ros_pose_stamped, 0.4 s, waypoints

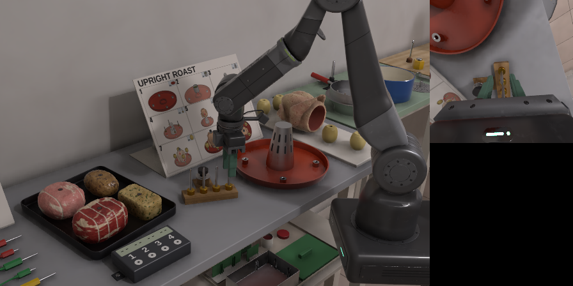R 450 -152 85, 0 0 -100, -29 96 0, 36. Camera 485 1054 763, 0 -89 -45, -100 -2 2
pose: {position: {x: 0.4503, y: -0.1519, z: 0.0845}, orientation: {x: 0.145, y: -0.989, z: 0.000, w: 0.002}}
gripper: {position: 0.0357}

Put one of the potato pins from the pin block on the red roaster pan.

pose: {position: {x: 0.4503, y: -0.1521, z: 0.0352}, orientation: {x: 0.145, y: -0.989, z: 0.001, w: 0.001}}
